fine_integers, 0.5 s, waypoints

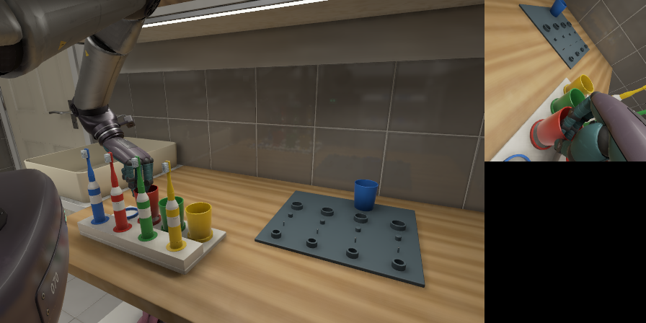R 277 429 89, -8 -11 -99, 68 -73 3, 0, tips 15 37 125, 21 51 125, 5 53 124, -10 40 66, -21 39 60. Base. Camera 196 -241 351, 46 84 -29, 87 -49 -3
27722,42855,8939,28520,11125,-1828,0,1497,3716,12480,2127,5147,12465,516,5259,12409,-1005,4018,6581,-2143,3901,5965,0,0,0

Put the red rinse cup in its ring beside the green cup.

27752,42865,7223,28608,11178,-1937,0,1515,5218,11945,2041,4348,12120,490,4666,12195,-1007,4019,6585,-2114,3903,5974,8,11,0
